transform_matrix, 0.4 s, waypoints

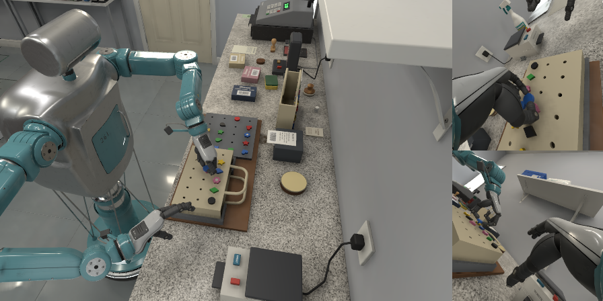R 490 -316 154, 58 51 -63, 45 45 77, 96, tips 15 -12 123, 21 106 124, 4 106 125. L 517 -78 105, 0 0 -100, -73 68 0, 11, tips 17 -28 107, 18 -64 108, 7 -44 65. Base. Camera 688 -697 859, -12 69 -72, 99 17 0
right matrix: -0.681 0.450 0.577 0.490 0.731 0.447 0.515 -0.316 -0.027 0.773 -0.634 0.154; gripper: 0.096; thumb: 0.015 -0.012 0.123; index: 0.021 0.106 0.124; middle: 0.004 0.106 0.125
left matrix: -0.682 -0.731 -0.001 0.517 -0.731 0.682 -0.001 -0.078 0.002 0.000 -1.000 0.105; gripper: 0.011; thumb: 0.017 -0.028 0.107; index: 0.018 -0.064 0.108; middle: 0.007 -0.044 0.065
base: 0.000 0.000 0.000

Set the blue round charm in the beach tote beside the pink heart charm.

right matrix: -0.682 0.449 0.577 0.490 0.731 0.447 0.515 -0.316 -0.026 0.774 -0.633 0.154
left matrix: -0.682 -0.731 0.001 0.511 -0.731 0.682 -0.004 -0.103 0.002 -0.003 -1.000 0.098; gripper: 0.007; thumb: 0.017 -0.030 0.105; index: 0.018 -0.060 0.107
